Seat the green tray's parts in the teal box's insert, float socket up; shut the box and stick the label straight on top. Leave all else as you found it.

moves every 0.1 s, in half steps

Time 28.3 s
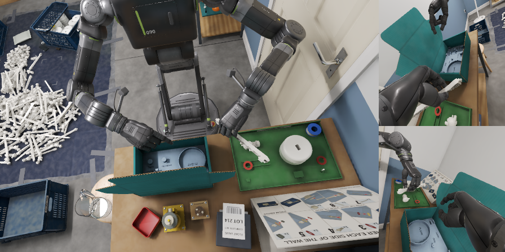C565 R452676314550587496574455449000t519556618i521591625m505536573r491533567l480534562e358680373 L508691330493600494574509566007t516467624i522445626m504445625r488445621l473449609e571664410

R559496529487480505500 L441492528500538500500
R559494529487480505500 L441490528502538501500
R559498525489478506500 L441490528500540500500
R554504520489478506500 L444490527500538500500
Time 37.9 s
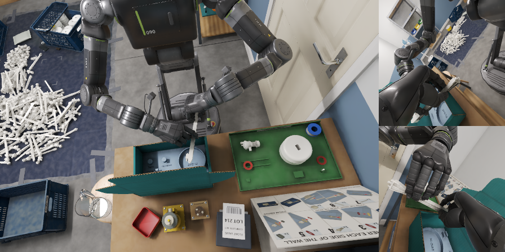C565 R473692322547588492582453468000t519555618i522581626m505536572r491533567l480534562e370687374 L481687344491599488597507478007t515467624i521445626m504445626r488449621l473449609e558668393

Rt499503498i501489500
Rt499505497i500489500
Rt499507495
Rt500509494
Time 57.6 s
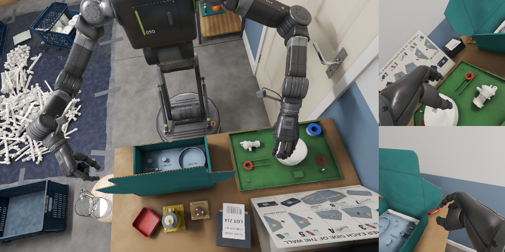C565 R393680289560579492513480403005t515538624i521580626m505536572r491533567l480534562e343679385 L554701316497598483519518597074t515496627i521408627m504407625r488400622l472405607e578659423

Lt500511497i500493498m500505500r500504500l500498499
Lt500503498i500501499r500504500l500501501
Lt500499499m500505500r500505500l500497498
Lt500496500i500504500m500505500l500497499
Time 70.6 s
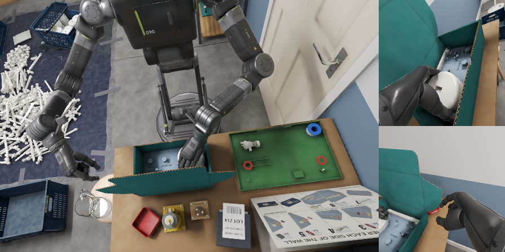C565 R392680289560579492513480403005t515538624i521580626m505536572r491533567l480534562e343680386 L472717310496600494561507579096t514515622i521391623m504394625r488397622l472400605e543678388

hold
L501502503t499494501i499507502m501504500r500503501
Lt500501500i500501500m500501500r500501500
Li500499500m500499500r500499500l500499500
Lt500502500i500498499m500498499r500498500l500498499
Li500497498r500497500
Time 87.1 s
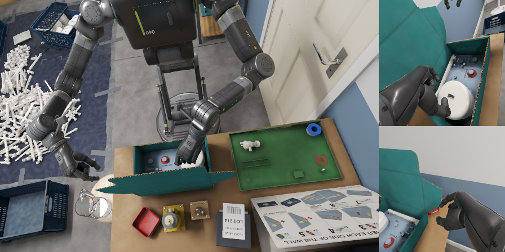C565 R393680289560579492513480403005t515538624i521580626m505536572r491533567l480534562e343680386 L474702307495600499556503583029t516484607i516423608m506456574r490459566l479461559e543672383

L619498495501474498500e561486539
L621498496501472498500
L618500497500474500500
L621498496500474500500
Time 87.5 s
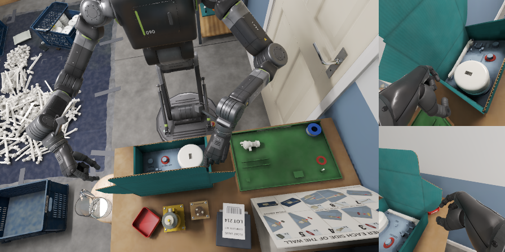C565 R392680289560579492513480403005t515538624i521580626m505536572r491533567l480534562e343679386 L497702306496600499539502592029t516484607i516423608m506456574r490459566l479461559e555669391

L621498496501472498500
L621500496501472498500
L617504499501474498500
L619506499501474498500
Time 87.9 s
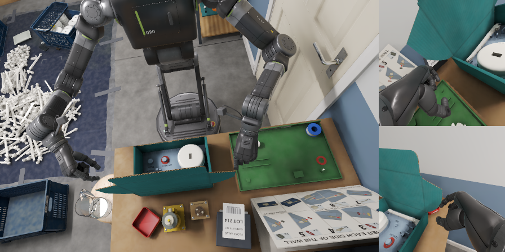C565 R393680289560579492513480403005t515538624i521580626m505536572r491533567l480534562e343680386 L522702305497600499521502598029t516484607i516423608m506456574r490459566l479461559e563667398

L616512500501472498500
L616518502500472500500
L615522504500474500500e522488528
L618526506501474498500e520488524
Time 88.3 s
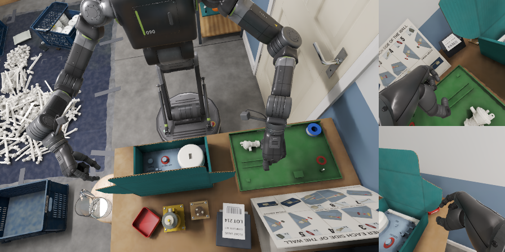C565 R393680289560579492513480403005t515538624i521580626m505536572r491533567l480534562e343679386 L545706304497600499502501600029t516484607i516423608m506456574r490459566l479461559e568665405

L614528506501474498500e515492520
L611530507501474498500
L616530507501472498500
L614528506499474497500
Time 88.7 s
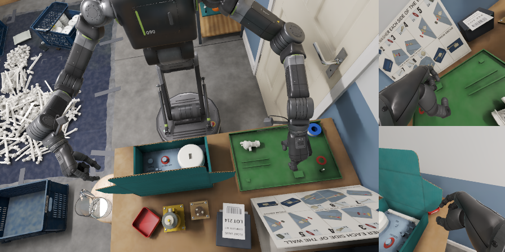C565 R393680289560579492513480403005t515538624i521580626m505536572r491533567l480534562e343680385 L569712305498600500484500599029t516484607i516423608m506456574r490459566l479461559e570664408

L614528506499474497500
L613528508501474498500
L613528508501472498500
L612528505499474497500
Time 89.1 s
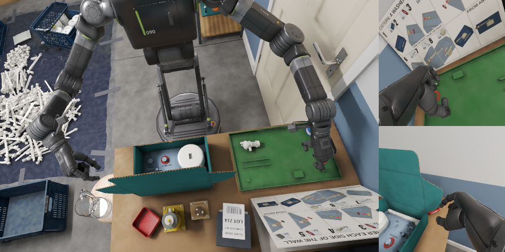C565 R393680289560579492513480403005t515538624i521580626m505536572r491533567l480534562e343680385 L592719306499600500466500594029t516484607i516423608m506456574r490459566l479461559e569664406

L592536505499478497500
L560550503501486498500
L526546501501492498500
L507524499
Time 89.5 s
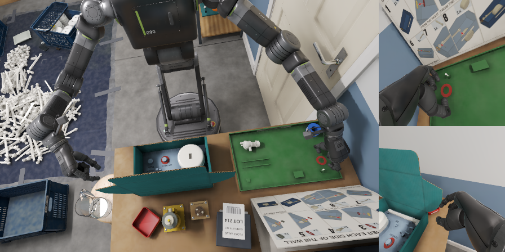C565 R393680289560580492513480403005t515538624i521580626m505536572r491533567l480534562e343680386 L606728307499600500456499590029t516484607i516423608m506456574r490459566l479461559e564665398

L500504500
hold
hold
hold
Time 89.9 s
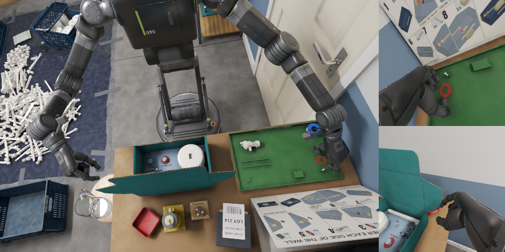C565 R393680289560579492513480403005t515538624i521580626m505536572r491533567l480534562e343680386 L606729307500600500455500589029t516484607i516423608m506456574r490459566l479461559e564665398

hold
hold
L497496501
hold
L497496501
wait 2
L499500502
L499504502
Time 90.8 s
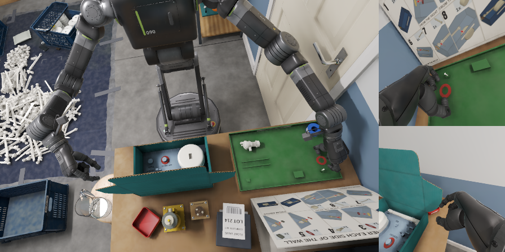C565 R393680289560579492514480403005t515538624i521580626m505536572r491533567l480534562e343680386 L606729306500600500455500590029t516484607i516423608m506456574r490459566l479461559e564665398

L497508501
L497510501498500499500
L497508503
L498508504
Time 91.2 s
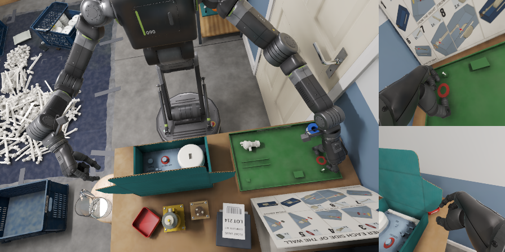C565 R393680289560579492513480403005t515538624i521580626m505536572r491533567l480534562e343680386 L606731306500600499455500590029t516484607i516423608m506456574r490459566l479461559e563666397

L499508502
L500508500
hold
L499498502
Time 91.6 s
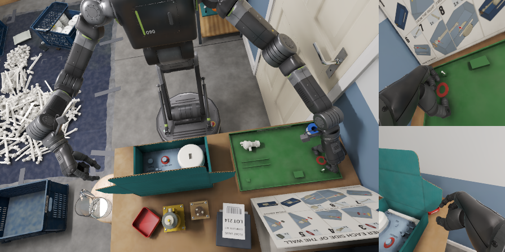C565 R393680289560579492513480403005t515538624i521580626m505536572r491533567l480534562e343680386 L606732306500600499455501590029t516484607i516423608m506456574r490459566l479461559e562666396

hold
L499498502
hold
hold
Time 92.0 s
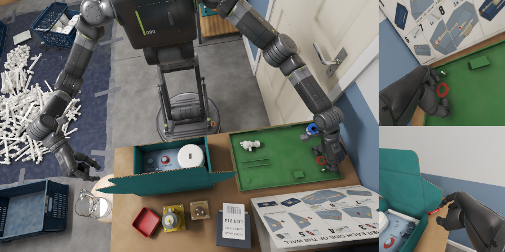C565 R393680289560579492514480403005t515538624i521580626m505536572r491533567l480534562e343680385 L606732306500600499455501589029t516484607i516422608m506456574r490459566l479461559e562666397

hold
Lt500495500i500505500
Li501505500
L499500502i501505500
Lt501497500i501505500
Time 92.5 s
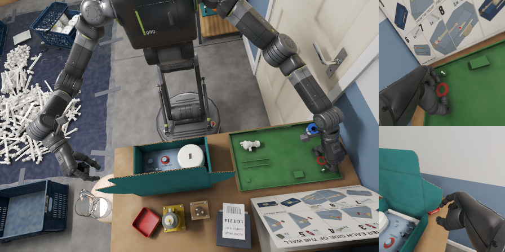C565 R393680289560579492513480403005t515538624i521580626m505536572r491533567l480534562e343680386 L606733306500600499455501590023t516479607i517427608m506456574r490459566l479461559e562666397

Li501505500
Li500505500
Lt500498500i500505500
Lt500500499i500502499
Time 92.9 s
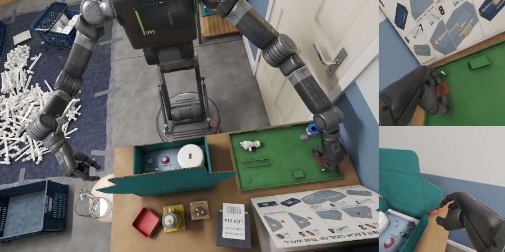C565 R393680289560579492513480403005t515538624i521580626m505536572r491533567l480534562e343680386 L606732306500600499455501590019t517478607i517431608m506456574r490459566l479461559e562666397

Lt500498499i501504499m500500498r500500497l500500498
Lm500500497
L499500502t500496499i501505499m500500497l501500497
Lm500500497r500500497l501499497
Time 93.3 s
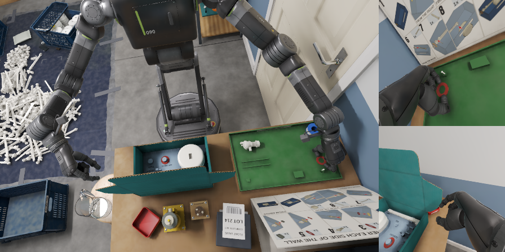C565 R393680289560579492513480403005t515538624i521580626m505536572r491533567l480534562e343680386 L606733306500600499455501590019t517478607i517431608m506456571r490459563l479461557e562666397

Lm500500497
L499500502m500500497r500500497l500500498
Lm500500497r500500497l500500498
hold
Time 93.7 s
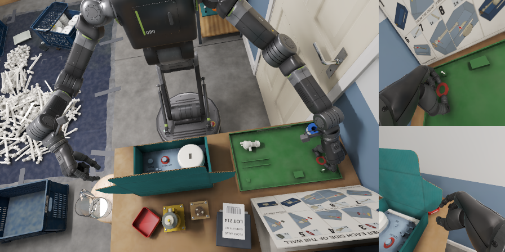C565 R393680289560579492514480403005t515538624i521580626m505536572r491533567l480534562e343680385 L606733306500600499455501589019t517478607i517431608m506456567r491460560l479460554e562666397

Lm500500497r499499498l500499498
hold
hold
L499486502m500499499r500499499l500499499
L497472501
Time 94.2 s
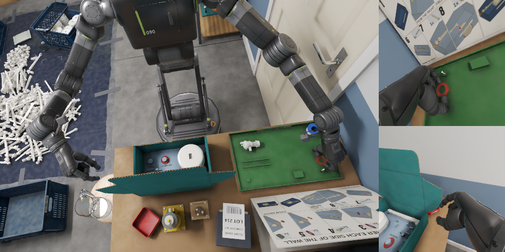C565 R393680289560579492513480403005t515538624i521580626m505536572r491533567l480534562e343680385 L606731306500600499455500589019t517478607i517431608m506456564r490458558l478459552e562666397

L488462501500502500500
L477462503500506500500
L453462501500510500500
L430462499500516500500
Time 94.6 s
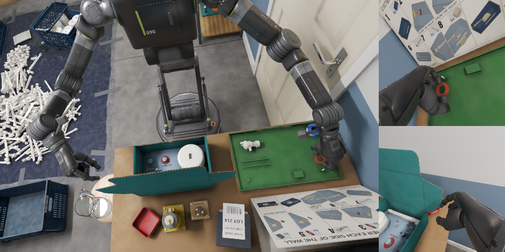C565 R393680289560579492514480403005t515538624i521580626m505536572r491533567l480534562e343680386 L599724306500600500460500592020t517478607i517431608m506455564r490458558l478459552e566665402

L407462497500522500500
L393462497500524500500
L387462497500526500500
L384462498501526503500
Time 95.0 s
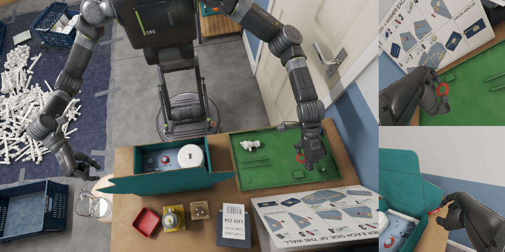C565 R393680289560579492514480403005t515538624i521580626m505536572r491533567l480534562e343680386 L578717305501600499476501597020t517478607i517431608m506455564r490458558l478459552e569666408

L387462497501526503500
L389464498499526502500e499496493
L387464497500526500500e495496487
L387462497500526500500e491498481
